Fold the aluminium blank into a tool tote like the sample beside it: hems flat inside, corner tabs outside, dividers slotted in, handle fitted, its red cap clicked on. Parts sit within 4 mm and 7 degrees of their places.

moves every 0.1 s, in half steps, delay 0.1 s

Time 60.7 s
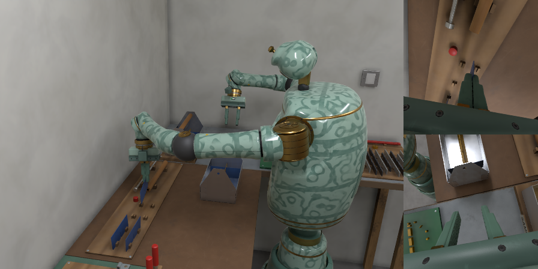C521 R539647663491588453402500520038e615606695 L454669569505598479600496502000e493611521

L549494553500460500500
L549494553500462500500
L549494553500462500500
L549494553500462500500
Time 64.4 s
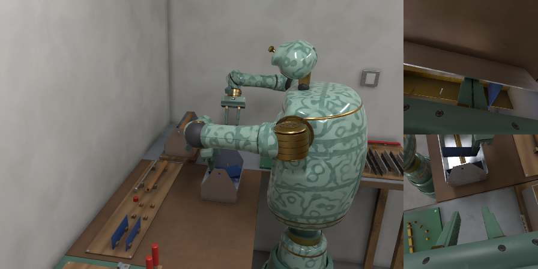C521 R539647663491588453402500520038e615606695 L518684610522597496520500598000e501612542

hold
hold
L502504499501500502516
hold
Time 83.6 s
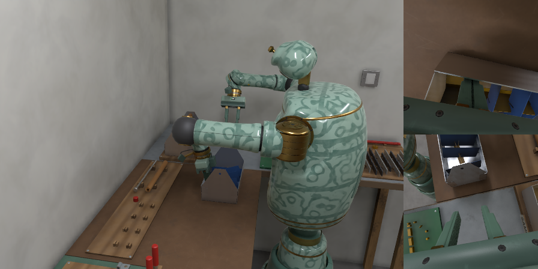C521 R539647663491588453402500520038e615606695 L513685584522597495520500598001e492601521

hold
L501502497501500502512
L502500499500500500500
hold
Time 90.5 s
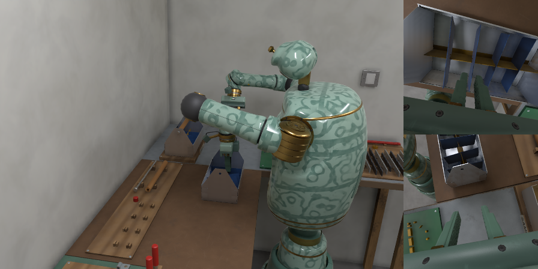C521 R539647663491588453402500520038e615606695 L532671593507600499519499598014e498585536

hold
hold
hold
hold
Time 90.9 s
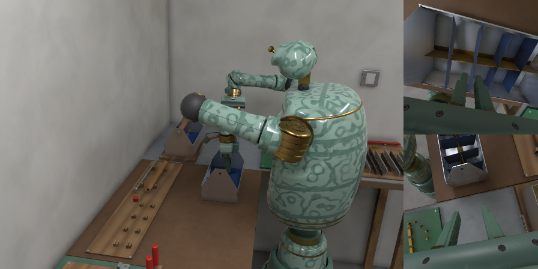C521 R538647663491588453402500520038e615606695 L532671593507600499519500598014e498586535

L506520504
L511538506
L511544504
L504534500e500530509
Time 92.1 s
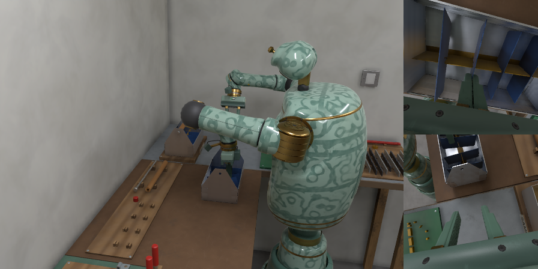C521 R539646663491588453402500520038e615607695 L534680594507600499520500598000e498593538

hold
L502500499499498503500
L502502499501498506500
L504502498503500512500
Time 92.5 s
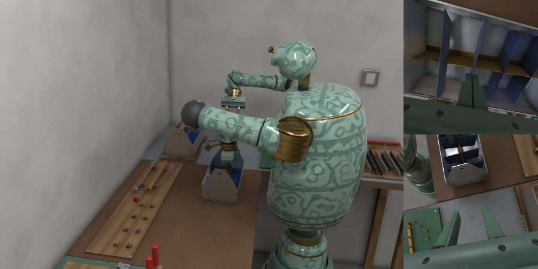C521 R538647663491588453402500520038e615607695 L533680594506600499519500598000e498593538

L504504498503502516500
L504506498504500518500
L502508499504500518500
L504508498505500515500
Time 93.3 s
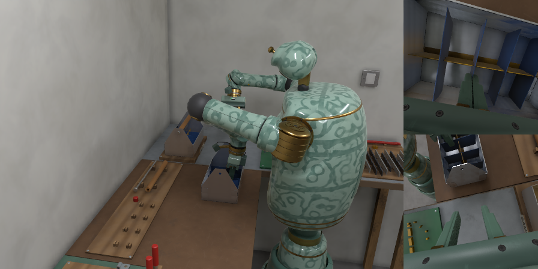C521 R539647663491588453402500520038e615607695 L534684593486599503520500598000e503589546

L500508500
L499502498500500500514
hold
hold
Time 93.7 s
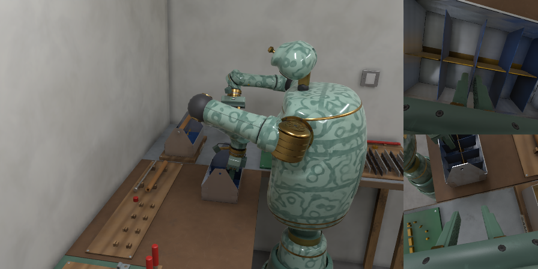C521 R539647663491588453402500520038e615607695 L534685593485599503520500598014e503589547

hold
L502494499499500498500
L500464500498500490500
L493436499496500480500
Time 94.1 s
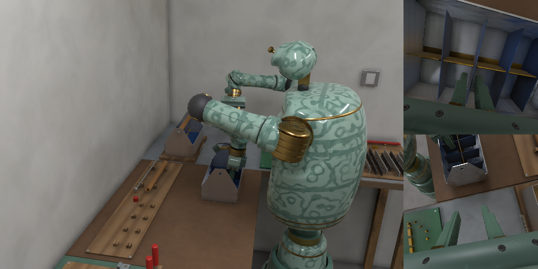C521 R539647663491588453402500520038e615607695 L534684593486599502520500598014e503589546

L467436495494500472500
L441460489495500467500
L421486480494500466500
L419502470494500466500
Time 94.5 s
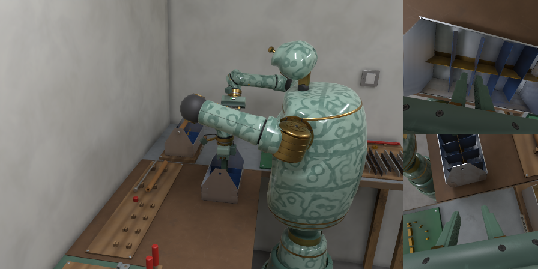C521 R539647663491588453402500520038e615607695 L526673592506600499520500598014e498587534

L434510463492500466500
L453514462492500466500
L474514474494500470500
L487512486495500474500
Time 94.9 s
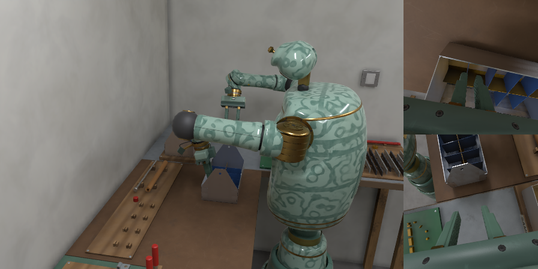C521 R539647663491588453402500520038e615607695 L513676585531595494520500598014e492596522

L496508495497502484500
L499504498
hold
hold
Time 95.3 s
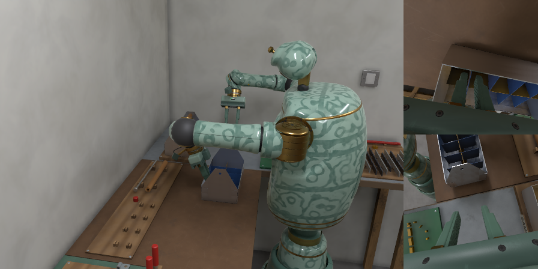C521 R539647663491588453402500520038e615607695 L512677584540591492520500598014e492601521

L504516498501500513500
L508530499503500523500
L508536499506500528500
L506532499508500527486
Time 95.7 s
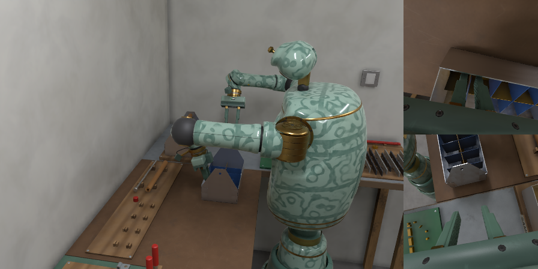C521 R539647663491588453402500520038e615607695 L513682584528596494520500598014e492601521

L505520502505500517500
L503506503
L503504501
L501504502
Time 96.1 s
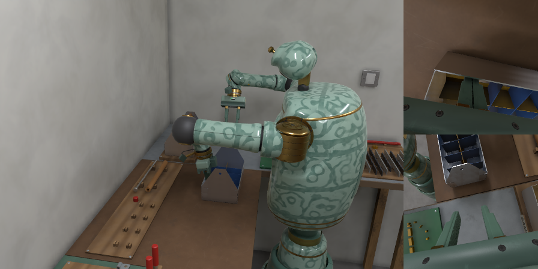C521 R538647663491588453402500520038e615607695 L514684584521598496520500598000e492600521

L498504501
L496504502
hold
hold
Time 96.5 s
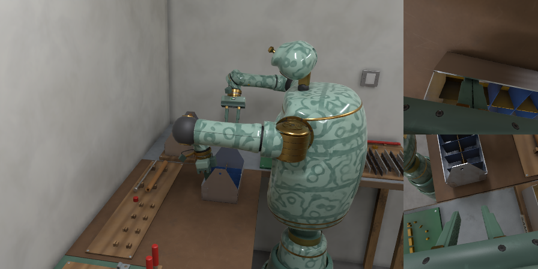C521 R539646663491588453402500520038e615607695 L514684585521598496520500598000e492600522

hold
L494504501
L492504501
hold
hold
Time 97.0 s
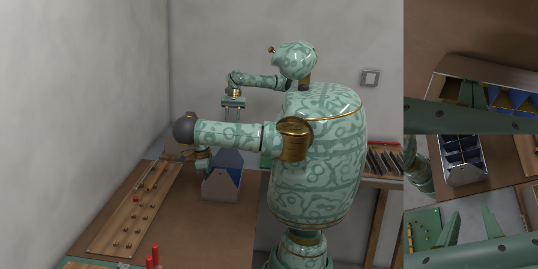C521 R539647663491588453402500520038e615607695 L513684585521598496520500598000e492600522

hold
L497504499499500503516
hold
hold
hold
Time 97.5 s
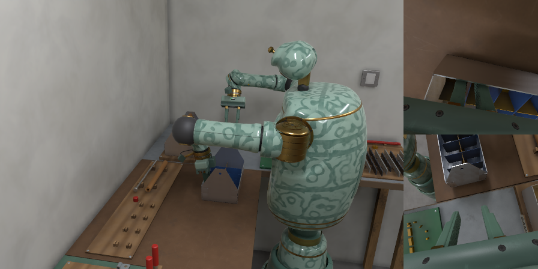C521 R538647663491588453402500520038e615607695 L512685585520598495520500598016e492600522

L500474500501500502500
L496430500502500506500
L471414493505504515500
L430434480509508526500
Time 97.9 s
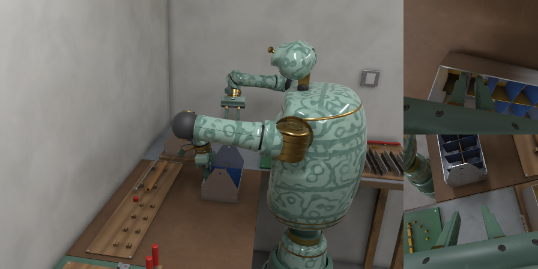C521 R538647663491588453402500520038e615607695 L511676585517598497521500598016e492596521

L400470471510510533500
L385498467511508535500
L383514466511508535524
L383520466509510535500
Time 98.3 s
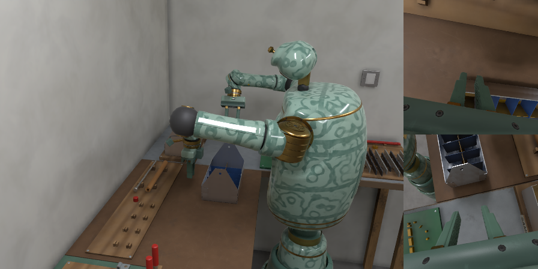C521 R538647663491588453402500520038e615607695 L491671579495600504527498596016e491589511

L383520466510510537500
L383520466512510536500
L385520467511508535500
L390518467511508535500
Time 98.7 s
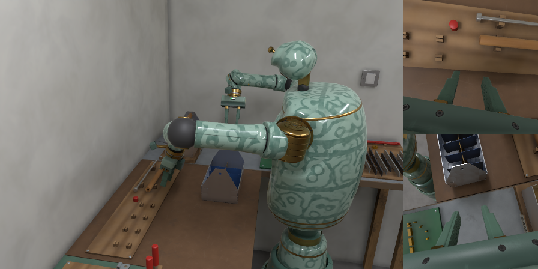C521 R539647663491588453402500520038e615607695 L467675573471595512534498594040e490594501

L403518472509508531500
L418520477506506524500
L442524486504504514500
L466530493
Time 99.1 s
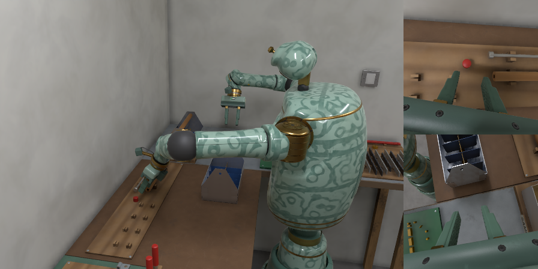C521 R538646663491588453402500520038e615607695 L448679567455587519539500592040e491601494

L487526499
L496514500
hold
hold
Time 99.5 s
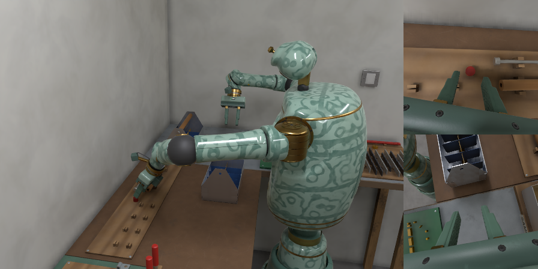C521 R538647663491588453402500520038e615607695 L445684567454586520540500592040e491605494

hold
L490510502
L483522505
L479532507
L482532508
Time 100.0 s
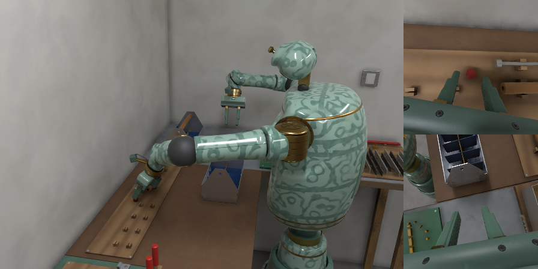C521 R539647663491588453402500520038e615607695 L443686568454586520539500592040e491606495

L489520505
hold
hold
L499498498500500500460
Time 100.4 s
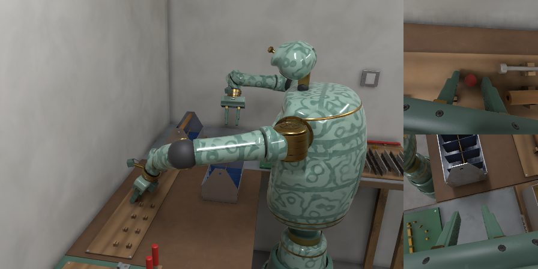C521 R538647663491588453402500520038e615607695 L440690569454586520540500592040e491610498

hold
hold
hold
L502496499500502500500
L503484501500514500500
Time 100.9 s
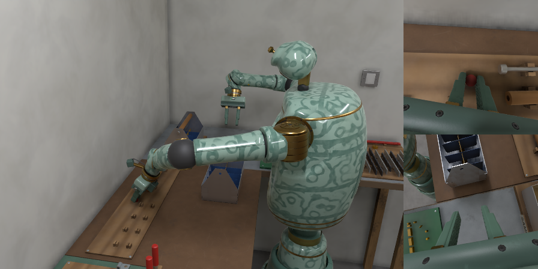C521 R538647663491588453402500520038e615607695 L440690569454587520540500592019e491610498

L502472504501526502500e501478482
L502468504500534500500
L505470502500536500500
L507470506500536500500
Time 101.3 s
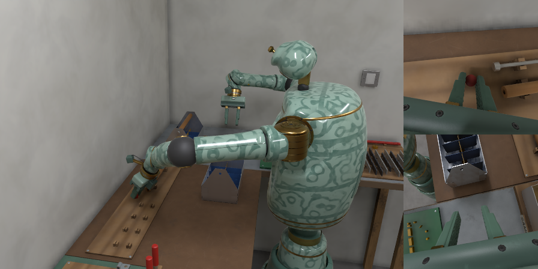C521 R538646663491588453402500520038e615606695 L440686569457586527553500584019e491606495

L509472507500536500500
L515474509500536500500
L521478508500536500500
L526486510500538500500
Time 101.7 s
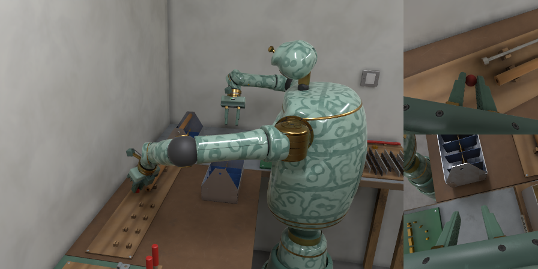C521 R538647663491588453402500520038e615606695 L442680571465586537573500568019e491604491

L530494513500538500500
L532502512500536500500
L531508511499536498500
L526516509499538498500
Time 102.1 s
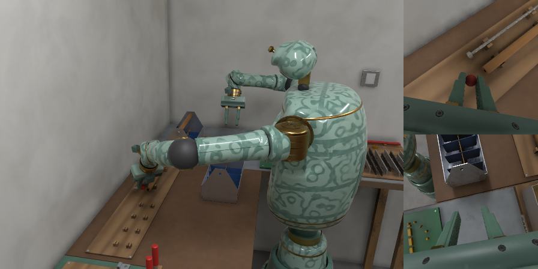C521 R538647663491588453402500520038e615606695 L448679573476586545589501546019e492605488

L520522506500538500500
L515526504502536499500
L511526504502536499500
L507528501500538500500
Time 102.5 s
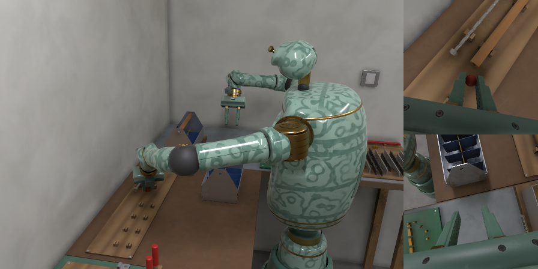C521 R538647663491588453402500520038e615606695 L452683575489586549598500522019e492611488

L506528499501536502500
L504526498501526502500
L502522499501516502500e498512516
L502514499e498502510
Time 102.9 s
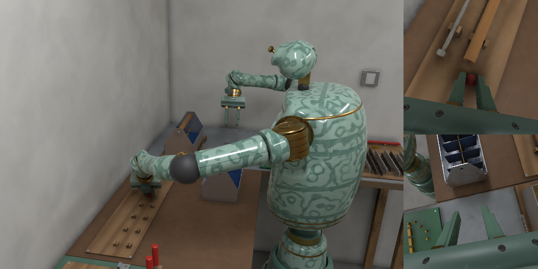C521 R538647663491588453402500520038e615606695 L454689575501586551600500498019e493618491

L502504499498502501500e500500504
hold
hold
L502502499500500500517
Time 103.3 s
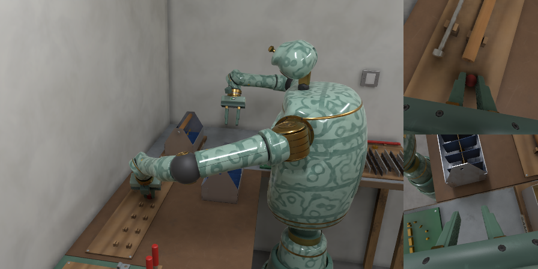C521 R539647663491588453402500520038e615606695 L454690575503586551600500495019e493618492

hold
hold
L500498500
R494500496 L500494500
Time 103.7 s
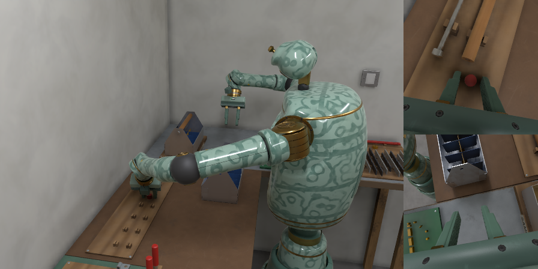C521 R538647663491588453402500520038e615606695 L454691575503586551600500494036e493618492

R459502481 L500478500
R419506465503500501500 L499460503502502504500
R398510455507500501500 L492454512501504508500
R392510453511500504500 L489460524503506512500
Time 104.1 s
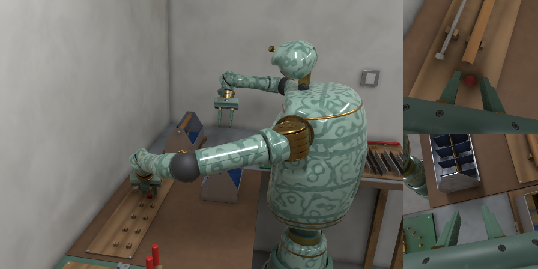C521 R525648658491589454402500520038e601609694 L453684576501586551600503493036e492615491

R393508455511500506500 L486466539504506514500
R394510457510500509500 L486474543504506514500
R391510456510500509500 L485478546506506513500
R391510456512502508500 L482482545506506513484
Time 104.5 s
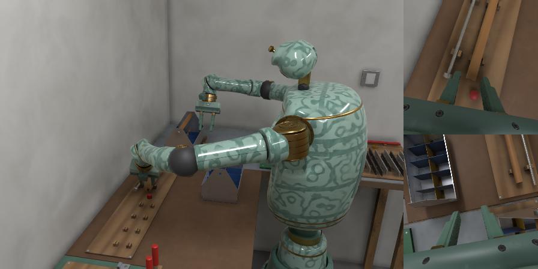C521 R505650650488591460402496519038e584612690 L450679583496585553599511489036e492613495

R393508455512502508500 L484488544503506512500
R393508455512502508500 L486492543503506512500
R393512455511500506500 L487498541503506512500
R398520455511500506500 L487506536505504511500
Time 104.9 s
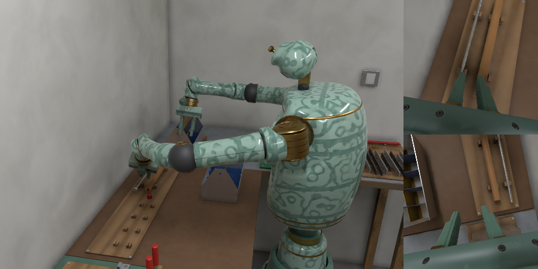C521 R483652640485593467402491519038e563612678 L447677593491583556597520485020e491614502

R406540454509502507500 L491514530504504509500e500508530
R422562456508502508500 L493518525502504510500
R445580463 L494518520501504508500
R465586469 L496518517502504506500
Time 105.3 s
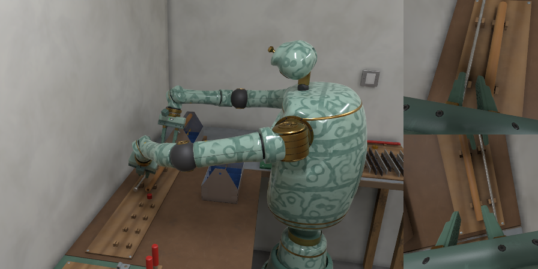C521 R465662631482594472403487519038e548614660 L445680599488581558595527483020e492616509

R478582475 L499516513502502504500
R485568480 L500514511
R490552487 L499510507
R493538490 L499508507
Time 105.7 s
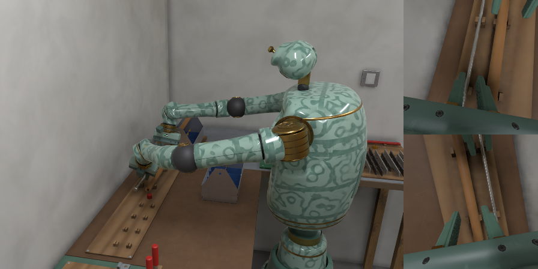C521 R461678626481594473403486519038e543621650 L444683601487580558594529481020e493619512

R495520493
L501502502
hold
hold
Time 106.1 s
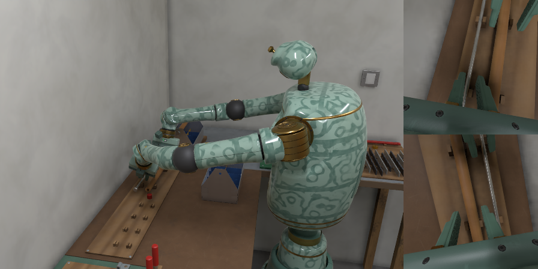C521 R460682625481594473403486519038e542623646 L444685602487580558594529481020e493620514

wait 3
R502498499
hold
hold
R499510498 L496506506501500502500
R496524495 L494514511
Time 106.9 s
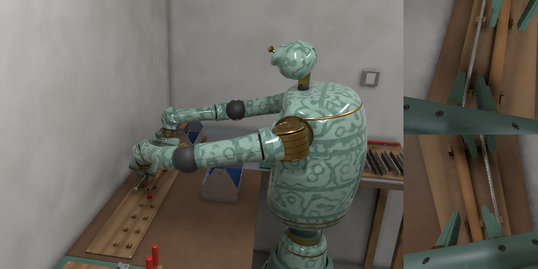C521 R460682625481594473403486519038e542623646 L444685602487580558594529482020e493620514

R493536490 L495524518
R493536488 L494522516
R496522491 L498516512
hold
